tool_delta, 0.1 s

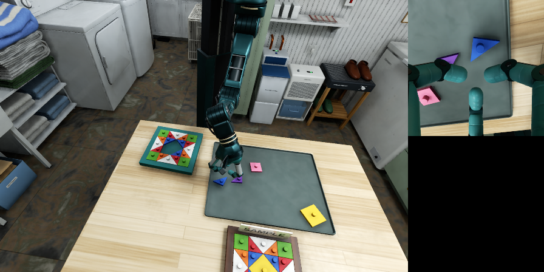R 109 657 442, 0 100 1, -65 0 76, 24, tips 0 -21 137, 17 10 136, -17 10 136. Base. Camera 732, 3 73 69, 100 -4 0

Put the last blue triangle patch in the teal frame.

R510498504500500520500i500500500m500500500 B500500500
